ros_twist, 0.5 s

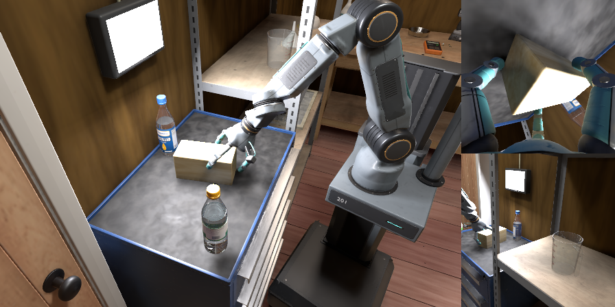R 382 -406 76, 22 -46 -86, 38 -77 51, 120, tips 0 -68 147, 59 33 146, -59 34 147. Camera 982 65 720, -62 -46 -63, -59 80 0

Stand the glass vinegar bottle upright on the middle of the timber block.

twist: {linear: {x: -0.018, y: 0.022, z: 0.096}, angular: {x: -0.02, y: -0.02, z: -0.02}}
gripper: {position: 0.120}
thumb: {thumb_x: 0.000, thumb_y: 0.000, thumb_z: 0.000}
index: {index_x: 0.000, index_y: 0.000, index_z: 0.000}
middle: {middle_x: 0.000, middle_y: 0.000, middle_z: 0.000}
